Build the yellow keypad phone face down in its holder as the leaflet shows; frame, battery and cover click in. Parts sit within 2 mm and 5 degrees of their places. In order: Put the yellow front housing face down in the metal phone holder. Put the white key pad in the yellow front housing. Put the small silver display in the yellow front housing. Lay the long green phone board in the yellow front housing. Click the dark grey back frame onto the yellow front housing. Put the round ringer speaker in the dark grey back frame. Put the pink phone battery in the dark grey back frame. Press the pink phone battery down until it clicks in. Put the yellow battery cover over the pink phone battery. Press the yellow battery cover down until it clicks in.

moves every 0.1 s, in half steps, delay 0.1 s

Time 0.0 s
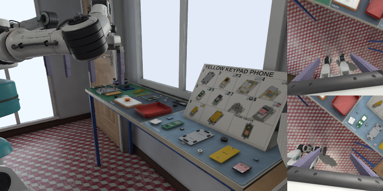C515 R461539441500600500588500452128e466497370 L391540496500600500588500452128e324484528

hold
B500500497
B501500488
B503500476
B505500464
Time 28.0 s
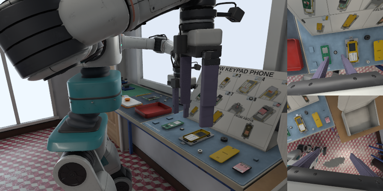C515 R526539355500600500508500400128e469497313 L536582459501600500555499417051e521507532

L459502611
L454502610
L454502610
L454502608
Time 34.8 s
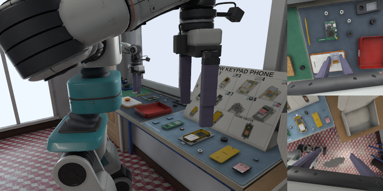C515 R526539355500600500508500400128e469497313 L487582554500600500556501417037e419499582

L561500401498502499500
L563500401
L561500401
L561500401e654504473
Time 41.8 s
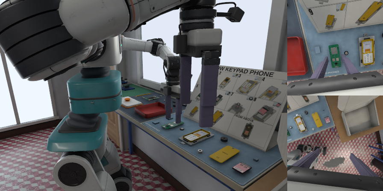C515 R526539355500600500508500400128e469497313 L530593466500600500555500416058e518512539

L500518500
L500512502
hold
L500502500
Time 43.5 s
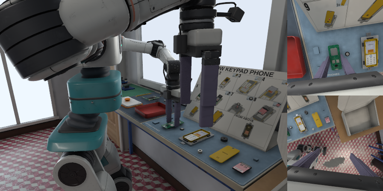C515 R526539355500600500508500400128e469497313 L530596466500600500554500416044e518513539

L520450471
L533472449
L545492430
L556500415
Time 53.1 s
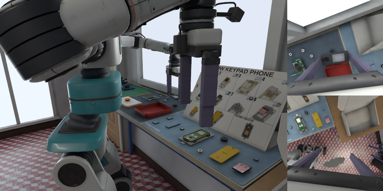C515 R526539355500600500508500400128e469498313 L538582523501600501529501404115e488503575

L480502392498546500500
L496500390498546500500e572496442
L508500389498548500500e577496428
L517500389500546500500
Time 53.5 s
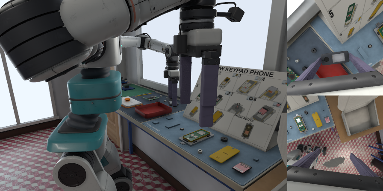C515 R526539355500600500508500400128e469498313 L535582499500600501493500400115e504503562

L521500390500546500500
L525500391498546500500
L525500391498546499500
L526500393498546499500
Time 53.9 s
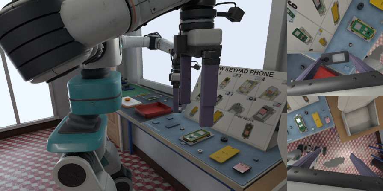C515 R526539355500600500508500400128e470498313 L539582477499600501462500407115e515504547

L528500393500544498500
L530502392500544498500
L530504394498544499500
L527516405498540499500
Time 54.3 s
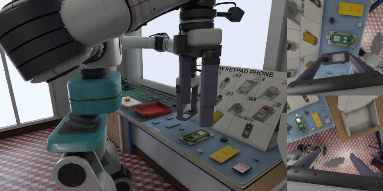C515 R526539355500600500508500400128e470498313 L545582453499600501432500426115e523505523

L523528423498532499500
L516532453500520498500
L509532479500508498500
L505520495
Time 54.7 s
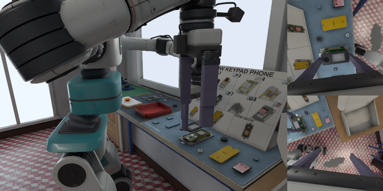C515 R526539355500600500508500400128e470498313 L550587436499600501416500445115e524509505

L502506500
hold
L500500502500500500500
L500500502
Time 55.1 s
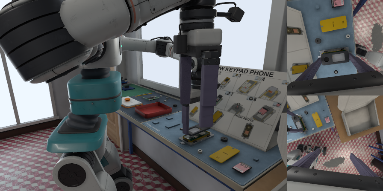C515 R526539355500600500508500400128e470498313 L550590435500600500416500446115e524510504

hold
hold
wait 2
L500508500
L500516500
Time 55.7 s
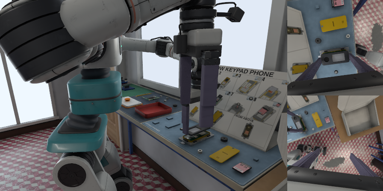C515 R526539355500600500508500400128e469498313 L550590435500600500416500446115e524510504

L500520500
L500518500
L500514500
L500510500
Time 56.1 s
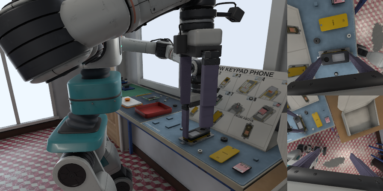C515 R526539355500600500508500400128e469498313 L550594435500600500416500446115e524512504

L500514500
L500518500
L500528500
L500538502
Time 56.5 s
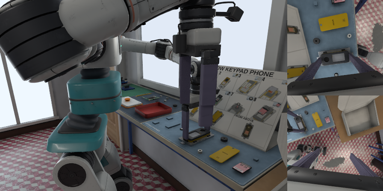C515 R526539355500600500508500400128e470498313 L550595435500600500416500446115e524513504

L500540502
hold
hold
L500520500
L500504500500500500510
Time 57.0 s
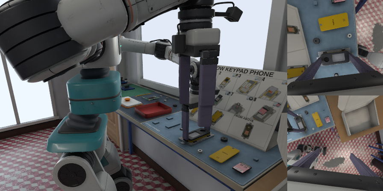C515 R525539355500600500508500400128e469498313 L550595435500600500416500446115e523513503

L500502500500500500508
hold
hold
hold
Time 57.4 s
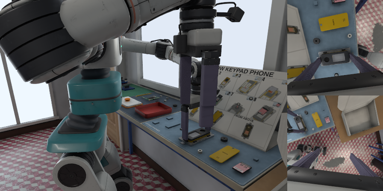C515 R526539355500600500508500400128e470498313 L550595435500600500416500446123e524513504

hold
L498496500
L499478502500496500500
L498460507500488500460
L493462514500472500460
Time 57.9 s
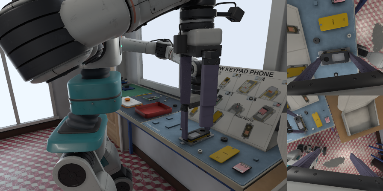C515 R526539355500600500508500400128e470498313 L550593435500600500417500444123e524512504

L489472521500454500460
L486486528500440500460
L485496532500432502460
L483500533500430502460
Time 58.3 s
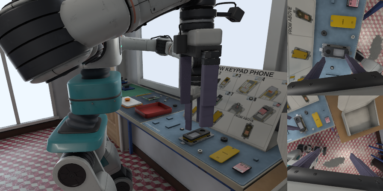C515 R526539355500600500508500400128e469498313 L548587440501600500439500421083e524508510

L483500531500428500460
L483502533500428500460
L481502533500428502467
L481500533500430502500
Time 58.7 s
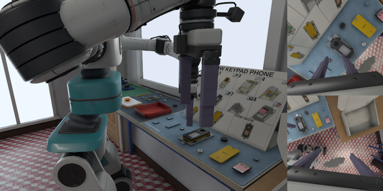C515 R526539355500600500508500400128e469498313 L544587447500600500489500401044e524509519

L483502533500432500500
L486508528500438500500
L489516523500448500500
L493526514500468500500
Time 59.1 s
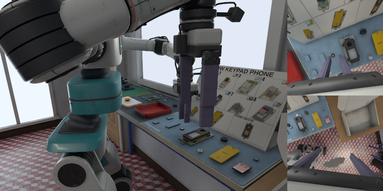C515 R526539355500600500508500400128e469498313 L540588454500600500540500408033e522510526

L496530507500484502500
L499518502
hold
hold
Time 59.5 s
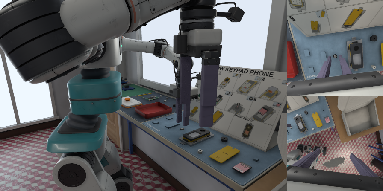C515 R526539355500600500508500400128e469498313 L539593456500600500554500416033e522512528

hold
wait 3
L498510499
L498520499
L498524499
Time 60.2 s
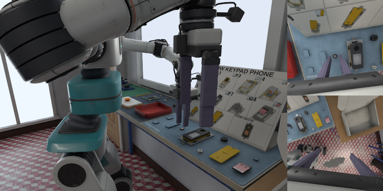C515 R526539355500600500508500400128e469498313 L539594456499600500554500416033e522513528

L500524500500500498500
L500520500
L500514500
hold
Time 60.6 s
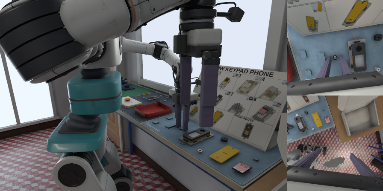C515 R526539355500600500508500400128e469498313 L539599456500600500554500416033e521515527

hold
L500500500500500500484
hold
hold
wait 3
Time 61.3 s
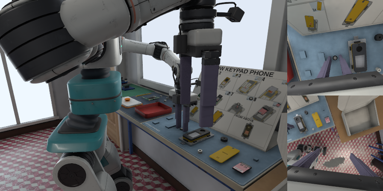C515 R526539355500600500508500400128e469498313 L539599456500600500554500416029e521516527

hold
hold
L500500500500500500496
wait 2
L502474500
L503450497
L508444492
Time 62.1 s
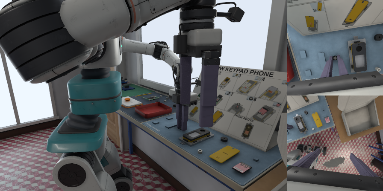C515 R526539355500600500508500400128e469498313 L539597456500600500554500416019e521515527

L517450486
L536470471
L551492457
L562500448
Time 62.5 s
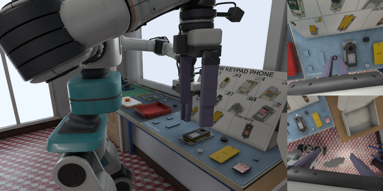C515 R526539355500600500508500400128e469498313 L544587452500600500554500416019e523510524

L565502445
L549510457
L529516477
L514512490
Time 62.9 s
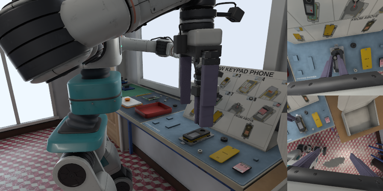C515 R526539355500600500508500400128e470498313 L556587441499600500554501416019e524511508

hold
hold
hold
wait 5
L500506500
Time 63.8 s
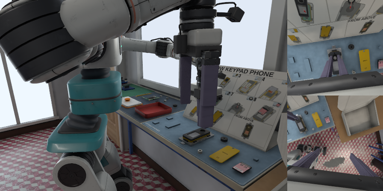C515 R526539355500600500508500400128e469498313 L558589440500600500554500416019e524511507

L500514500
L500518500
L500518500
L500514498
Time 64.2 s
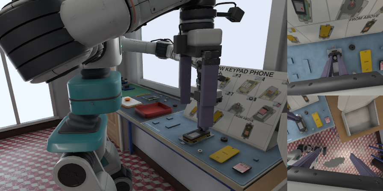C515 R526539355500600500508500400128e469498313 L558592440500600500554500416019e524513506

L500508498
hold
L500500500500500500510
L500500500500500500508
hold
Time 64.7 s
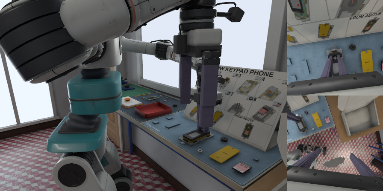C515 R526539355500600500508500400128e469498313 L558594440500600500554500416019e524514506

hold
hold
hold
hold
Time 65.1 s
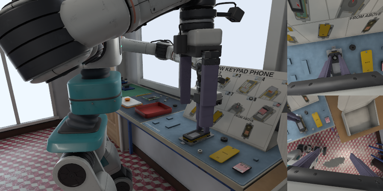C515 R526539355500600500508500400128e469498313 L558594440500600500554500416027e524514506

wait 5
R516510508500510500500 L499474504
R534524521500524500460 L497448513500500500533
R553538533500536500460 L492430537
R567550539500544500460 L486422563
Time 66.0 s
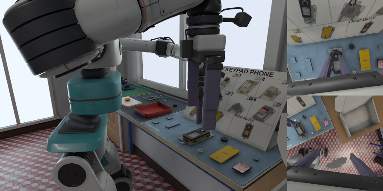C515 R531543358500600500496500400124e473497313 L557586442500600500554500416027e524511508

R572556544500548500460 L484420580
R574560544500550498471e571480528 L481422591
R576560543500552498500e571488532 L478424596
R577560545501552498500e570496537 L477426594
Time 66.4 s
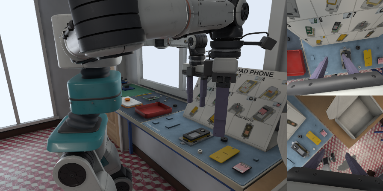C515 R547556367499600499460499408086e488493318 L553568460501600500554499416060e523501527

R577562545501552498500 L480432587
R576560543500550498500 L483440576
R571566541500546498500 L487458557
R562574537500542498500 L490476537
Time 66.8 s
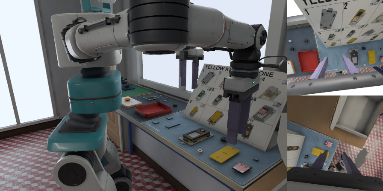C515 R564569377499600500428499430062e505493328 L549554478501600499554499416060e516494544

R543582525501530498500 L496488519
R524582515501516498500 L498496507
R512564505
R504542501500502498500
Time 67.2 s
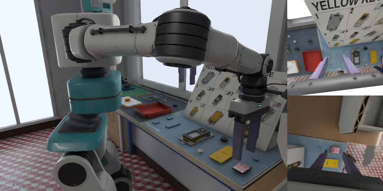C515 R572587382499600500416499445062e515499337 L548552482500600500554500416060e514492548

R502520500
R500506500
hold
hold
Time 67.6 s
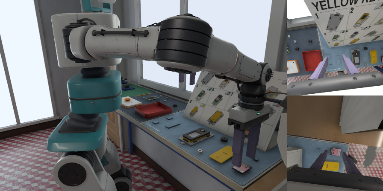C515 R572591382499600500416499446062e516502338 L548552482500600500554500416060e514492548

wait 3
R498508500
R498518500
R498524499
R500524500e500502502
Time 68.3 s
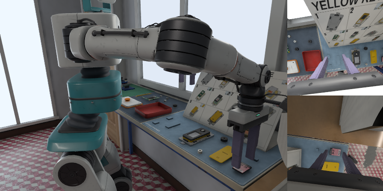C515 R572592382500600500416499446062e516502338 L548552482500600500554500416060e514492548

R500520500
R500512500
R500506500
hold
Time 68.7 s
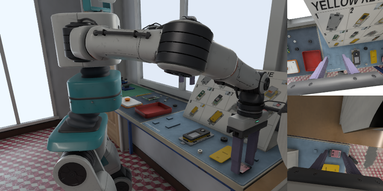C515 R572597382500600500416499446062e516503339 L548552482500600500554500416060e514492548

hold
R500500500501500498484
hold
R500500500500500500500
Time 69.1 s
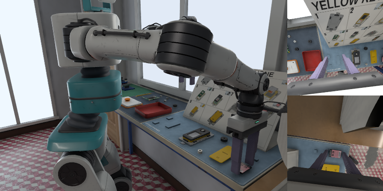C515 R572597382501600500416501446062e516503339 L548552482500600500554500416060e514492548

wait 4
R500500500500500500497
hold
hold
R498478500
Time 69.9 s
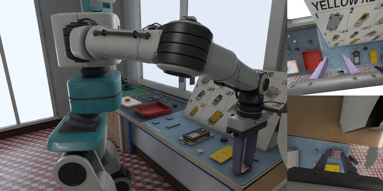C515 R572597382500600500416500446049e516504339 L548552482500600500554500416060e514492548

R497456505
R494440516 L500500500
R486438528
R476456547
